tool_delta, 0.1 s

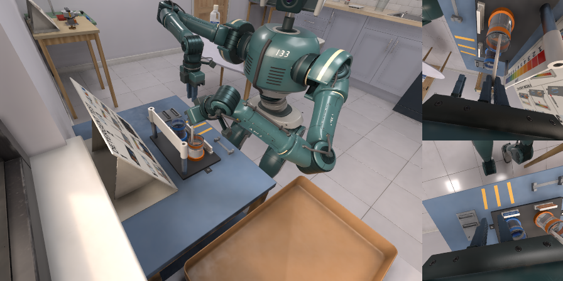R -51 454 770, 0 100 0, 60 0 -80, 22. L -35 421 572, -43 70 56, -79 0 -61, 7. Base. Camera 599, 4 67 74, 100 -7 0

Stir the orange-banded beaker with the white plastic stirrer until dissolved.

R500501500 L511481489500500500493 B500500500
